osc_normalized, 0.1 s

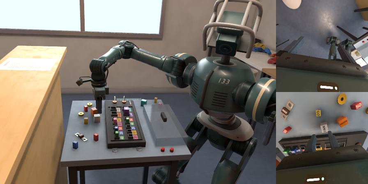R 478 -341 77, 0 1 -100, -44 -90 -1, 39. L 392 408 261, 0 0 -100, 0 -100 0, 110. Base. Camera 1020 497 620, -62 -66 -41, -75 66 6

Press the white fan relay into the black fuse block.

[0.003, -0.010, -0.027, -0.001, 0.008, 0.011, 0.30, 0.000, 0.000, 0.000, 0.000, 0.000, 0.000, -1.00, 0.000, 0.000, 0.000]
